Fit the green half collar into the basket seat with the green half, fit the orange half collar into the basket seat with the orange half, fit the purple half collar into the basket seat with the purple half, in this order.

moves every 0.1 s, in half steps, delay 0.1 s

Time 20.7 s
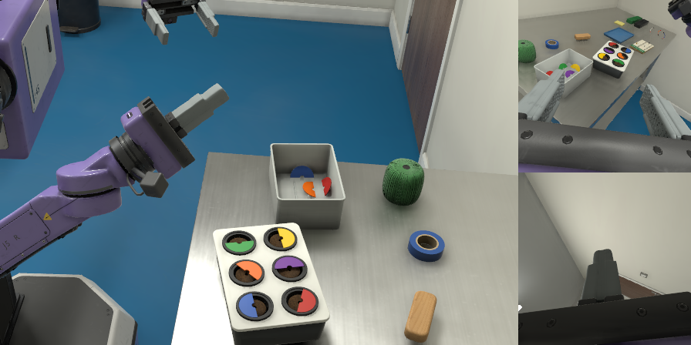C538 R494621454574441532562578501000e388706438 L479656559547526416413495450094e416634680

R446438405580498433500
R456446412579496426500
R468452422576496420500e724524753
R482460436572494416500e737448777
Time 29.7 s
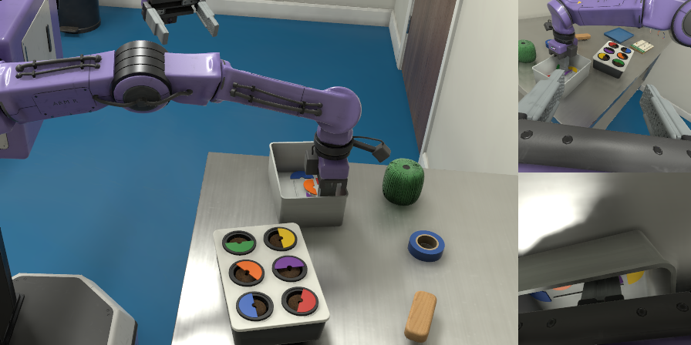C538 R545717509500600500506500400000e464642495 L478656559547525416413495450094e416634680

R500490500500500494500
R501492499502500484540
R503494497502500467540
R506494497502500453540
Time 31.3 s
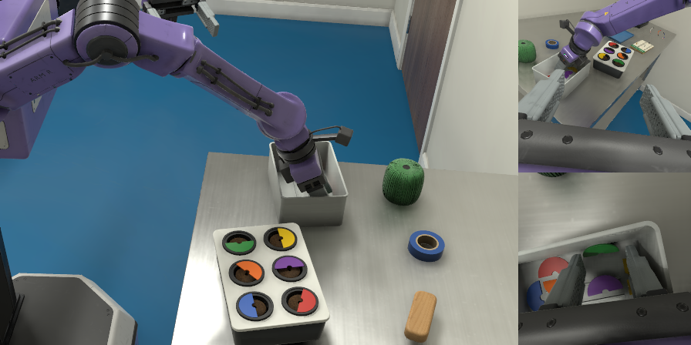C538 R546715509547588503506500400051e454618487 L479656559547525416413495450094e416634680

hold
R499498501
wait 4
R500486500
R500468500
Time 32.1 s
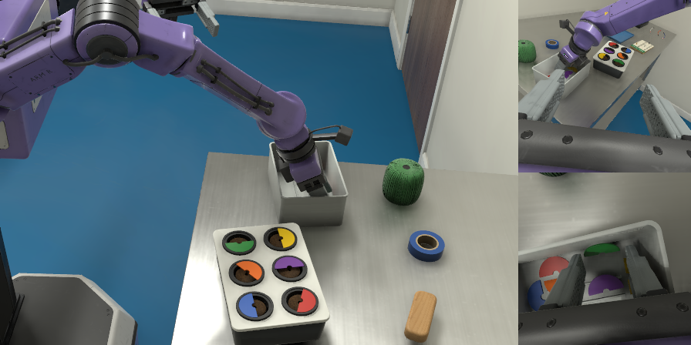C538 R546715510547588503506500400051e454618487 L479656559547525416413495450094e416634680

R500438500
R500414500e473464490
R500396500e468458490
R500394500e468462490
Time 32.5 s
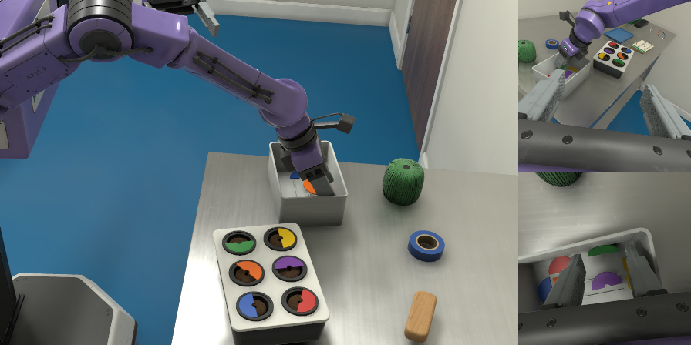C538 R546706510547588503506500400051e451614486 L479656559547525416413495450094e416634680

R500412500e473470490
R500436500e482482493
R500464500e490490498
hold
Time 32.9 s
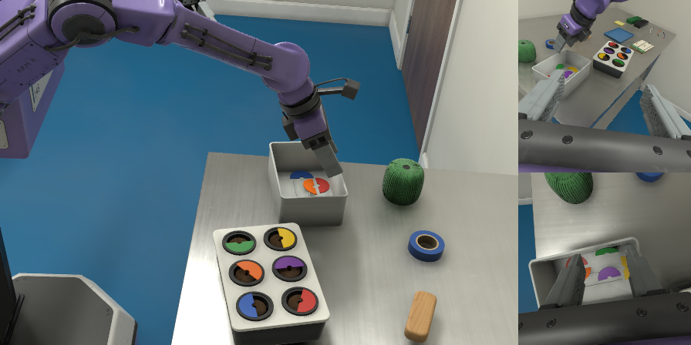C538 R546690510547588503506500400051e447609484 L478656559547525416413495450094e416634680

hold
hold
R496504496500498508460
R493510490497498520460
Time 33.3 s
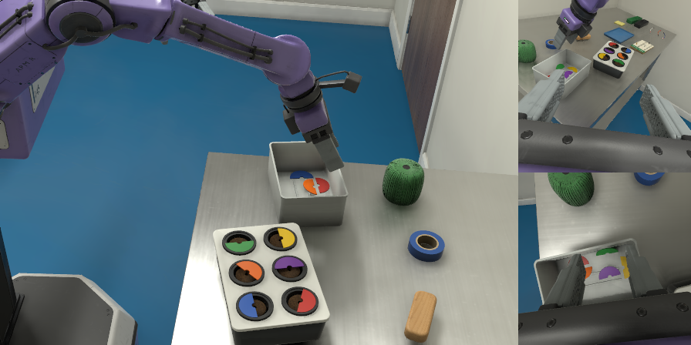C538 R546688510547588503506500400051e446608484 L479656559547525416413495450094e416634680

R485518479495496541460
R481526471494494556500
R475536469495492564461
R476540473496492559485
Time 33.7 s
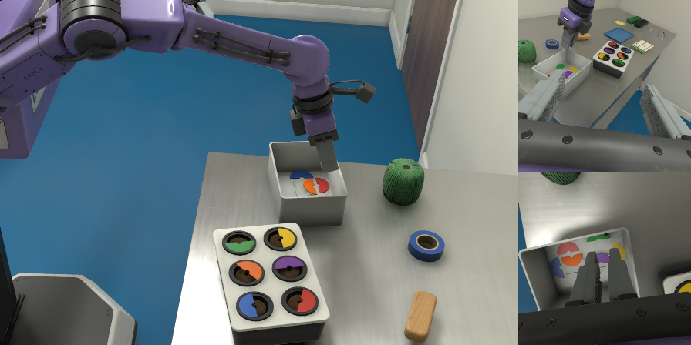C538 R543691506524597501509499400008e451614484 L478656559547525416413495450094e415634680

R483530483498496541500
R490520493
R494534497498500507500
R494558497499500504500
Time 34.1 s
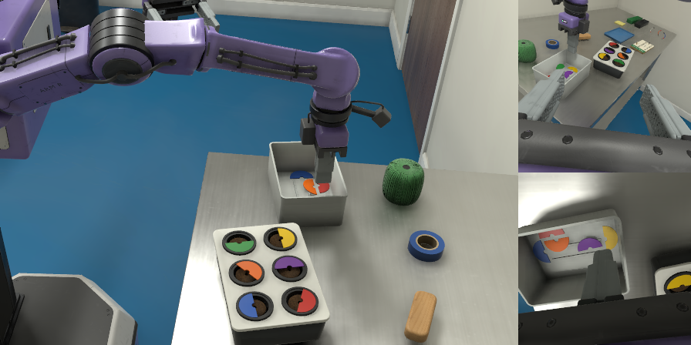C538 R541696503501600501511500401000e458626487 L479656559547525416413495450094e416634680

R496578496
R499582493
R499572493e507522499
R497556494
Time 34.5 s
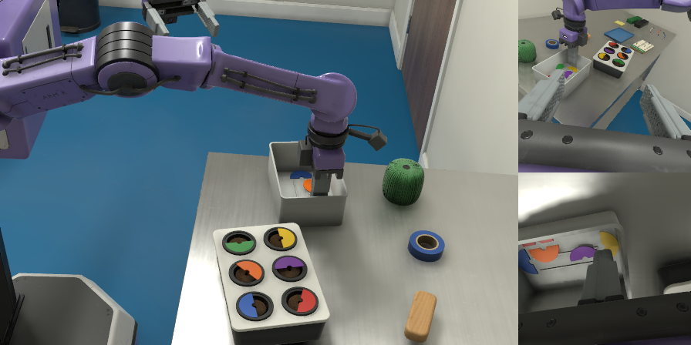C538 R540709502500600500511500401000e461631487 L479656559547525416413495450094e415634680

R497538497
R499524499
hold
hold
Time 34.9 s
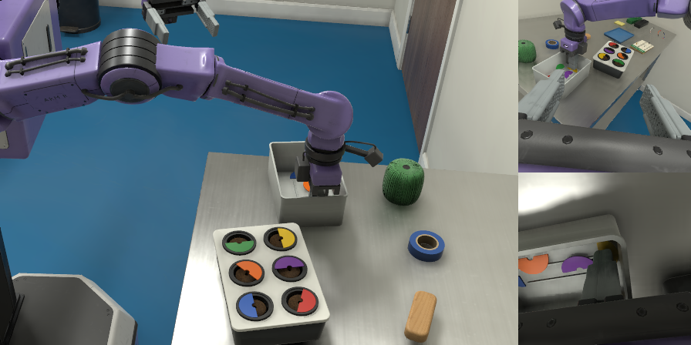C538 R540716502500600500511500401000e462634487 L479656559547525416413495450094e416634680

hold
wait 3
R500502500
R499504501
R499506501
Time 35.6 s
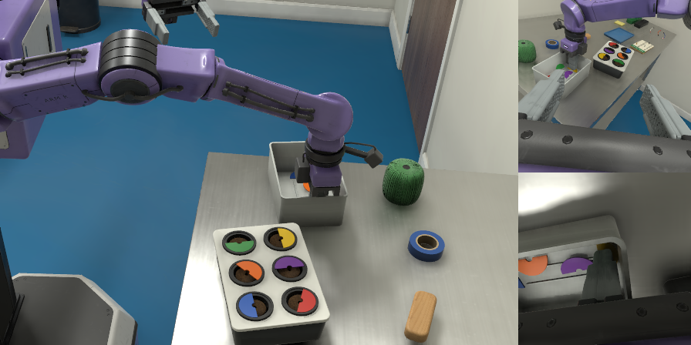C538 R540716502500600500511500401000e462634487 L479656559547525416413495450094e416634680

R499508501
R500508500
R500508500
hold
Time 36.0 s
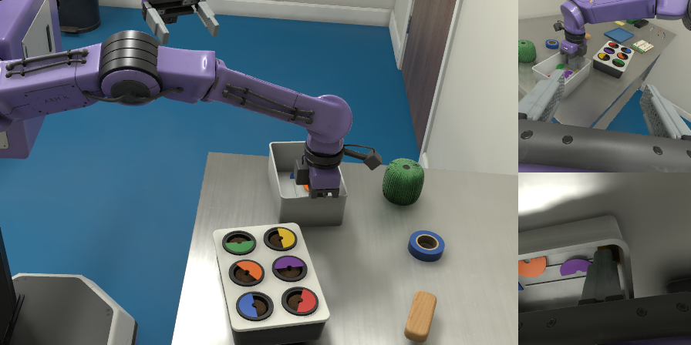C538 R540718502500600500511500401000e462634487 L479656559547525416413495450094e416634680

hold
R496502499
R492504497
R487504498
R484504498
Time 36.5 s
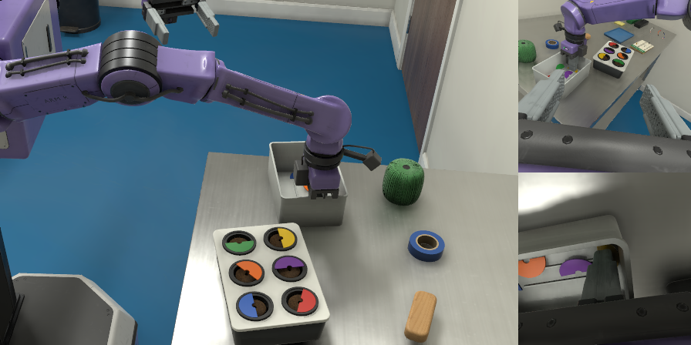C538 R539718502500600500511500401000e462634487 L479656559547525416413495450094e416634680

R484504498
R487504498
R492504497
R496502499
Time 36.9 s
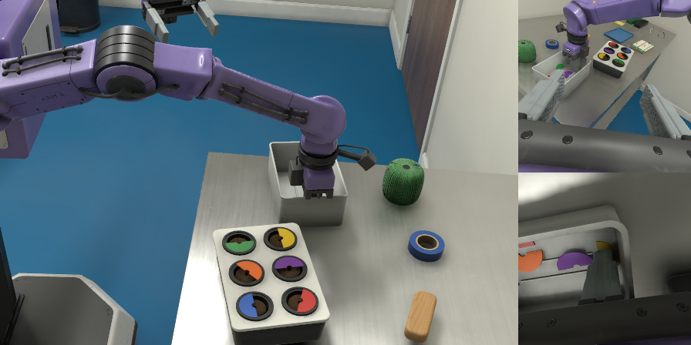C538 R537718502500600500511500401000e461631485 L478656559547525416413495450094e416634680

R499498499
R499492499
R501474501
R501454504
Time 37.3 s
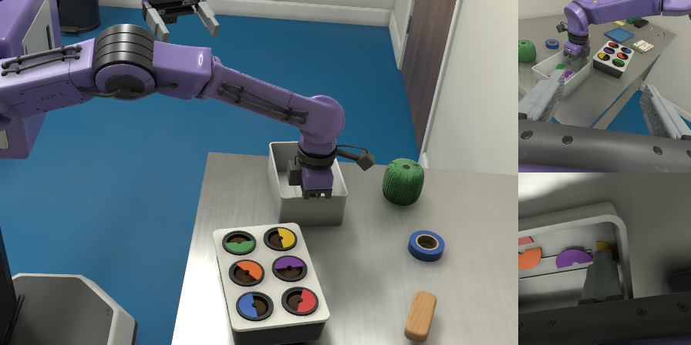C538 R536717501500600500511500401000e460631485 L479656559547525416413495450094e416634680

R504432507
R503420506
R501410504501498499500
R503408500500500494500
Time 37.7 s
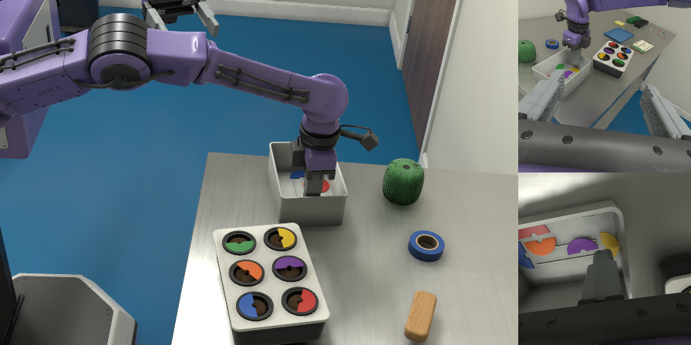C538 R537706502500600500512500401000e459627485 L479656559547525416413495450094e416634680

R509414497502500479500e462440487
R513430496503500463540e449428474
R513450496505500459540
R510468499506500466540
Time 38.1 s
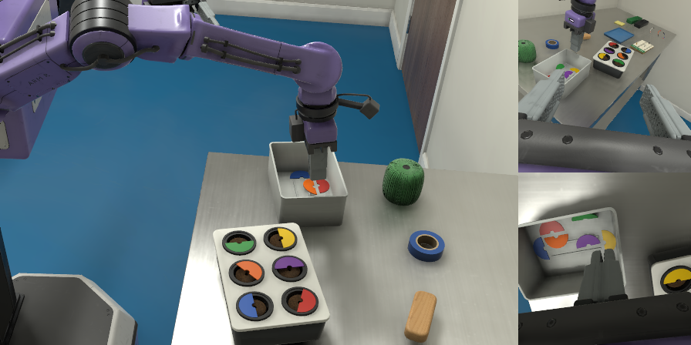C538 R539692502514599501512500401018e453617483 L479656559547525415413495450094e416634680

R506484500503500480518
hold
hold
hold
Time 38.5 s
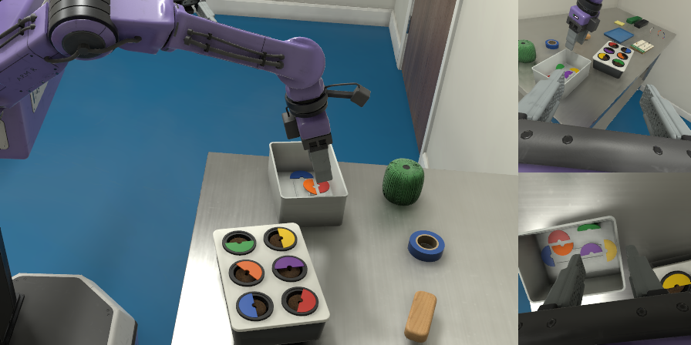C538 R540689502526597503512500401052e448611479 L479656559547525416413495450094e416634680

hold
hold
hold
R508506509500500508500
R515514521498500518500
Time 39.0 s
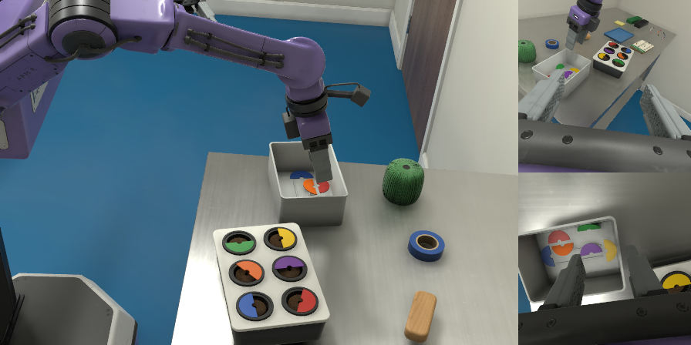C538 R540689502526597503512500401052e448611479 L479656559547525416413495450094e416634680

R522526534497500528500
R528538543495500535500
R526550544495500535500
R518568536497500525500
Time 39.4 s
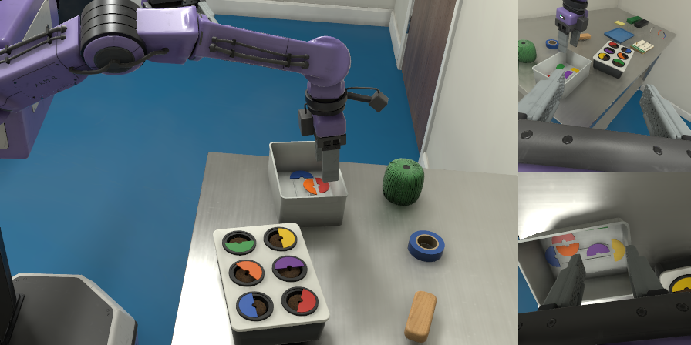C538 R544693507509600501512500401052e456621487 L479656559547525416413495450094e416634680

R508582520
R504586504
R504580499500500500500
R507570496
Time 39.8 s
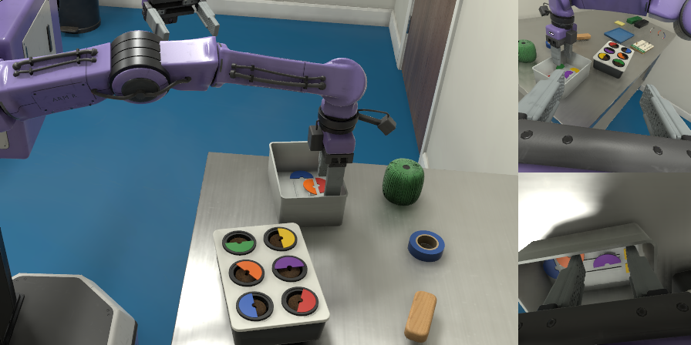C538 R545708511500600500512500401052e464640495 L478656559547525416413495450094e416634680

R507556499
R504538499
R501520499
hold
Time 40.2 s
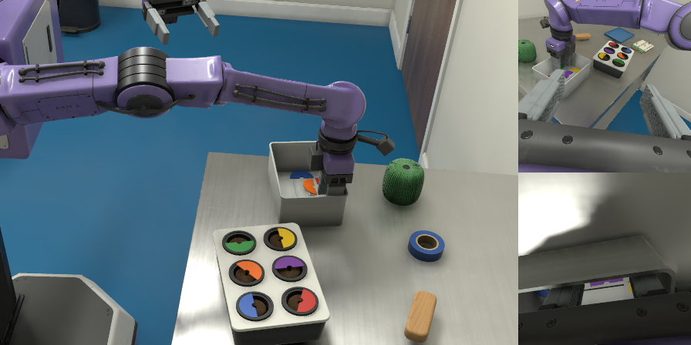C538 R546716510500600500512500401052e465645495 L479656559547525416413495450094e416634680

R500502500
hold
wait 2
R500500500500500500497
R500500500500500500496
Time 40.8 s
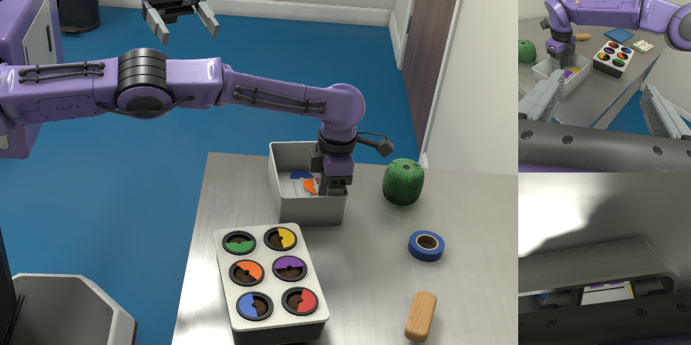C538 R546717510500600500512500401049e465646495 L479656559547525416413495450094e416634680

hold
R500500500500500500497
hold
R499500499500500500497
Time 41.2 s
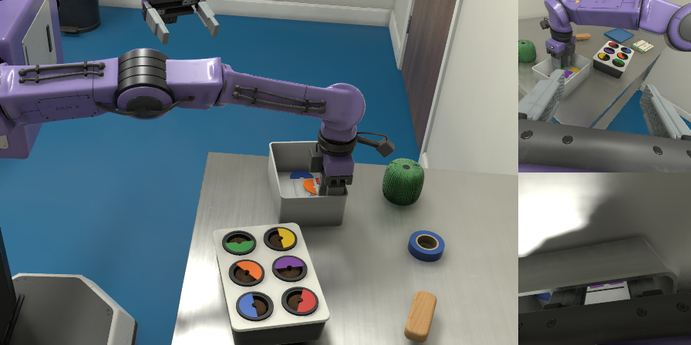C538 R546716510500600500512500401045e465646495 L479656559547525416413495450094e416634680

hold
hold
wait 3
R497502500
R493502498
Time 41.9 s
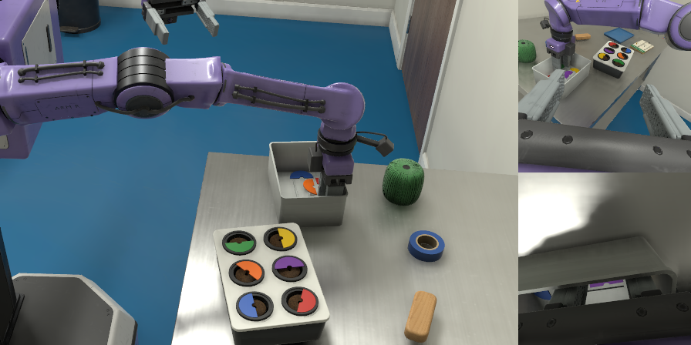C538 R546716510501600500512500401044e465645495 L478656559547525416413495450094e416634680

R487500498
R484500498
R482502498
R483500500
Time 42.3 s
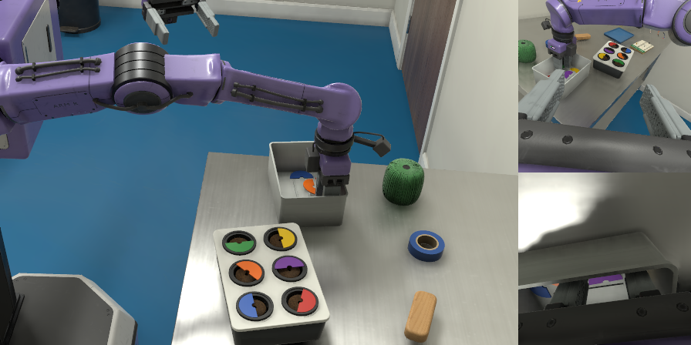C538 R545716510500600500512500401042e464642494 L479656559547525416413495450094e416634680

R487500498
hold
hold
R500500500500500500513
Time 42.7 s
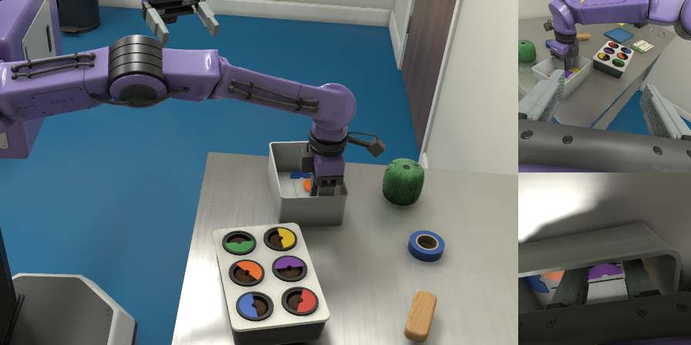C538 R542716510501600500512500401042e463638492 L479656559547525416413495450094e416634680

hold
hold
hold
hold
R503500500
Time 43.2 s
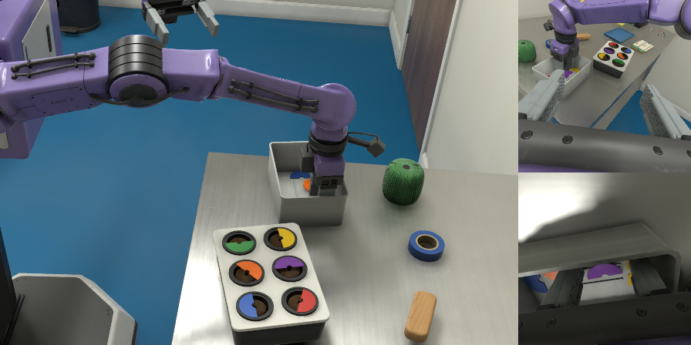C538 R542716510501600500512500401055e463638492 L479656559547525416413495450094e416634680

R508500500
R514502500
R518502502
R518504502
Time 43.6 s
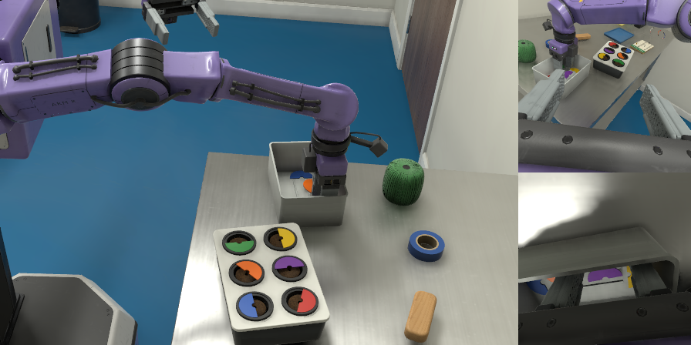C538 R544717510500600500512500401055e464640493 L479656559547525416413495450094e416634680

R516506502
R508506500
R504508499
hold
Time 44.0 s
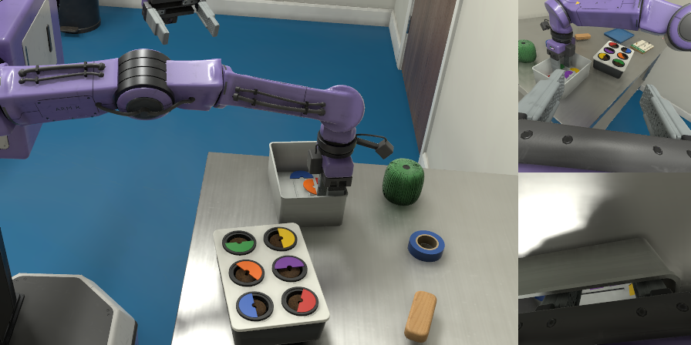C538 R546717510500600500512500401055e465646495 L479656559547525416413495450094e416634680

R500504500
hold
hold
R500500500501500501497
hold
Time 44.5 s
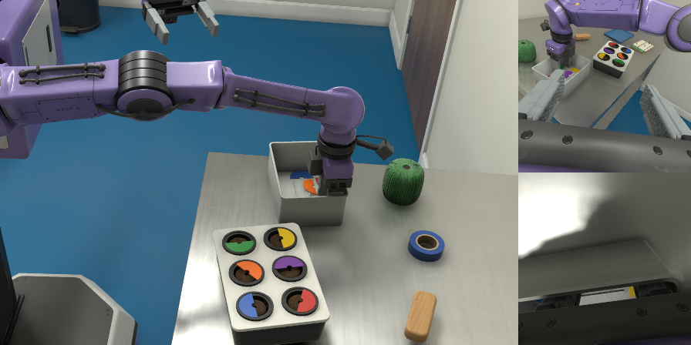C538 R546718510501600500512500401055e465646495 L479656559547525416413495450094e416634680

R500500500500500500497
hold
R500500500500500500497
hold
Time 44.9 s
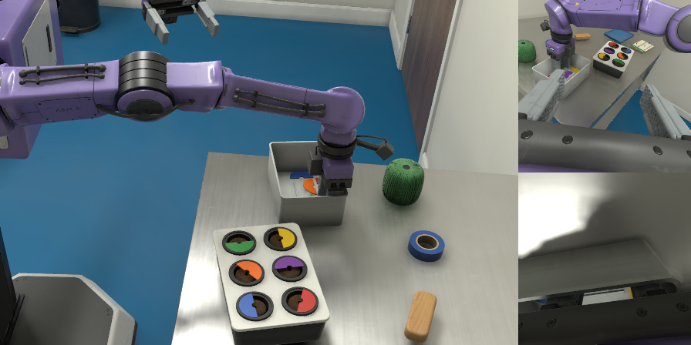C538 R546718510500600500512500401047e465647495 L479656559547525416413495450094e416634680

R500500500500500500497
hold
hold
hold
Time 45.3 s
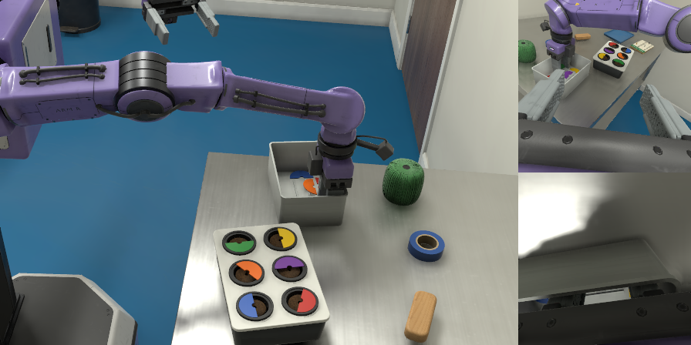C538 R546718510500600500512500401046e465647495 L479656559547525416413495450094e416634680

hold
R499498499
R497496500500500503500
R494494500
R492494500500500506500
R489494500498500507500
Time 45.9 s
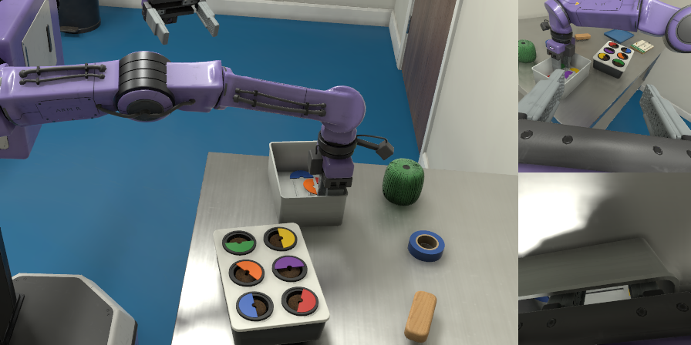C538 R546718510499600500512500401046e465647495 L479656559547525416413495450094e416634680

R486498500498500510500
R483500500498500510500
R484500501500500508500
R489500500498500507500
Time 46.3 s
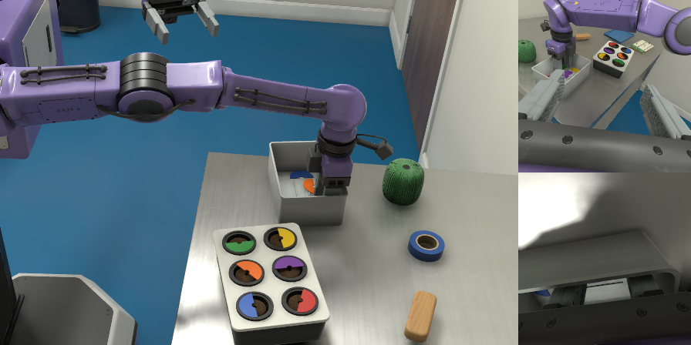C538 R544717510495600499512500401046e465648496 L479656559547525416413495450094e416634680

R492502500
hold
R499502499501500501506
hold
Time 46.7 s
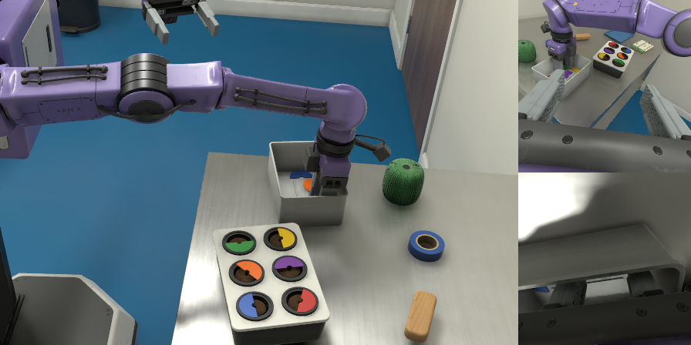C538 R542717510491600499512500401046e465648497 L479656559547525416413495450094e416634680

hold
hold
hold
R501496499499500493500
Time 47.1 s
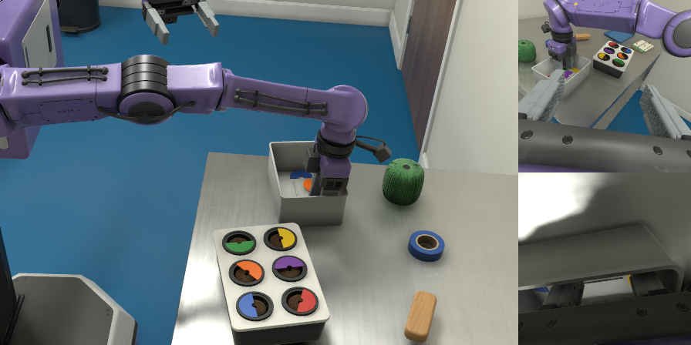C538 R542717510491600500512501401052e465649497 L479656559547525416413495450094e416634680

R504494499499502484500
R508490500502502467500
R511490500503504452500
R514488503505504439500
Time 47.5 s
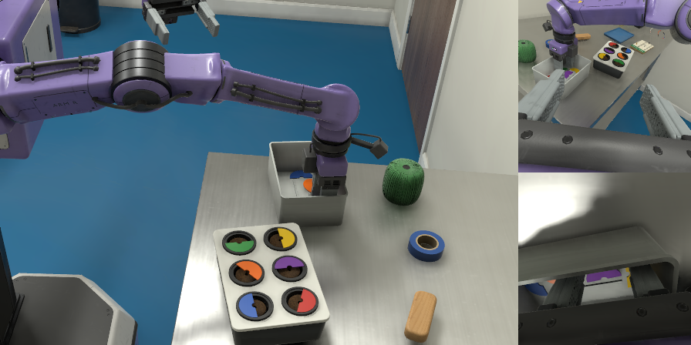C538 R543717510502600499511499401052e464641493 L479656559547525415413495450094e416634680

R516488504508504434500e455400460
R513490504509504441500
R510494504508502453500
R506496503505502470500
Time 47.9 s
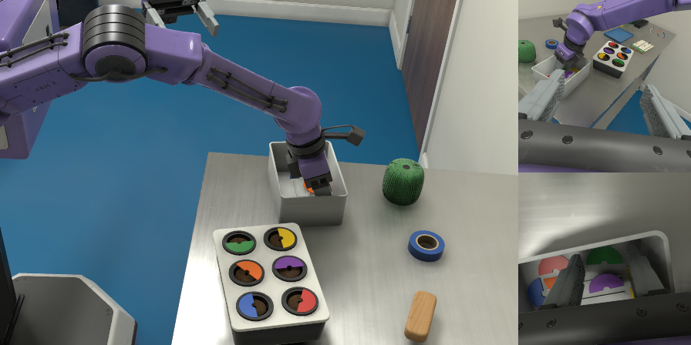C538 R546715510538593502508499400052e457623485 L478656559547525415413495450094e415634680

hold
hold
R500500500501500499500
hold
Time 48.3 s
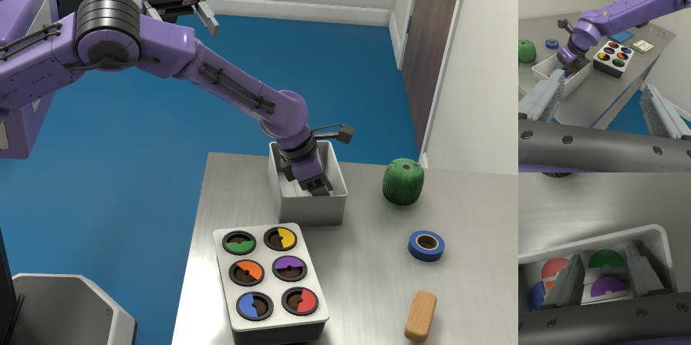C538 R546715511547588503507500400052e455619486 L479656559547525416413495450094e415634680

hold
hold
R500500500498500507500
R500502500497500514500
R501506499497502528500
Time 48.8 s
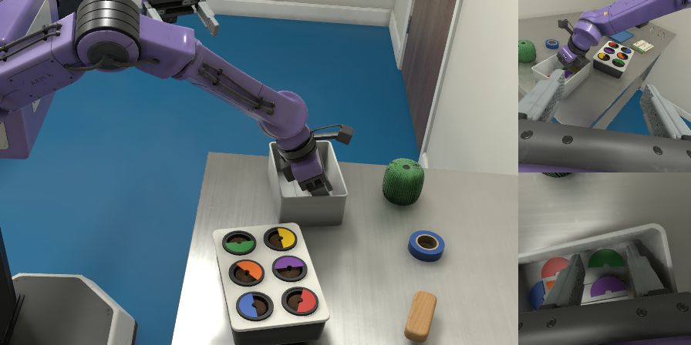C538 R546715511545589503507500400052e455620485 L479656559547525416413495450094e415634680

R500508500498502541500
R499510499497502551500
R497508500498502552500
R496508501498502544500
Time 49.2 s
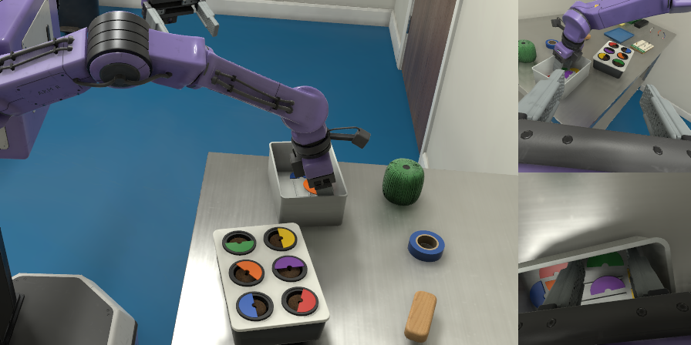C538 R547716510523597501506500400052e461632488 L479656559547525416413495450094e415634680

R496504504500502531500
hold
hold
hold
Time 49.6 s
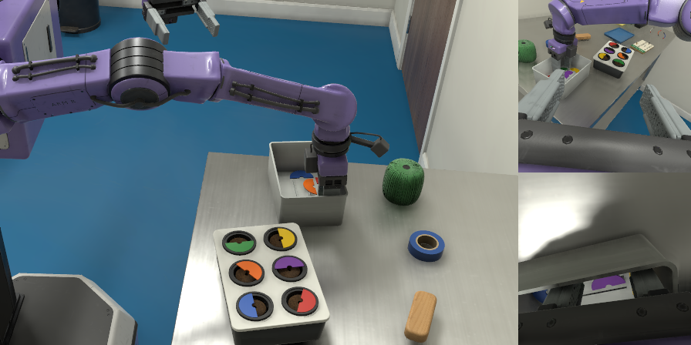C538 R546717511506600501505500400052e464640492 L479656559547525416413495450094e415634680

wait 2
R500502500
hold
R500506500
R500506500
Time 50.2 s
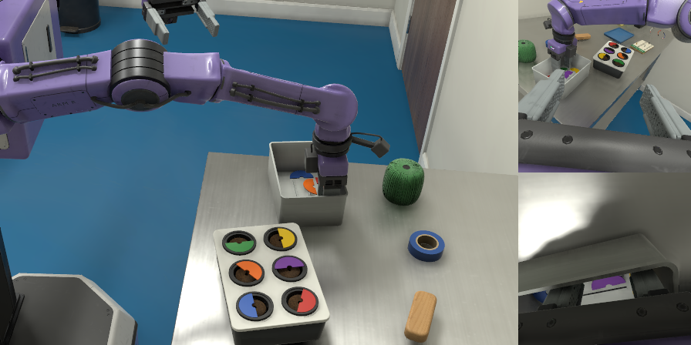C538 R546717511505600500505500400052e464640492 L479656559547525416413495450094e415634680

R500508500
R500506500
R500506500
hold
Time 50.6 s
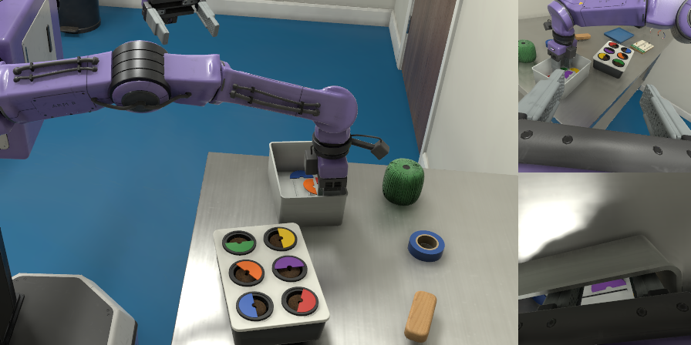C538 R546718511506600500505500400052e464641492 L479656559547525416413495450094e415634680

hold
hold
R500504500
R500504500500500500497
hold
